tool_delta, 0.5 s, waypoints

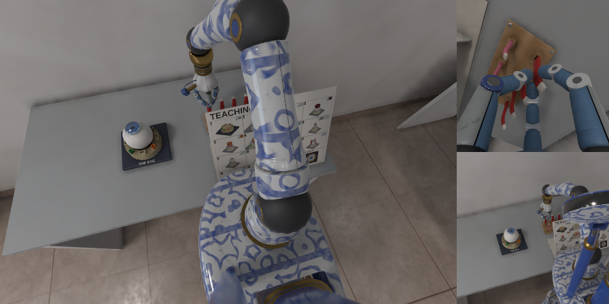R -77 660 538, 4 99 -11, -26 12 96, 12, tips 0 -8 146, 15 8 148, -14 8 148. Base. Head -15 64. Camera 762, 0 90 44, 100 0 0

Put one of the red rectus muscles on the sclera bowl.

R571470454496497432498t500500500i498500499m502500499 B500500500 E500500
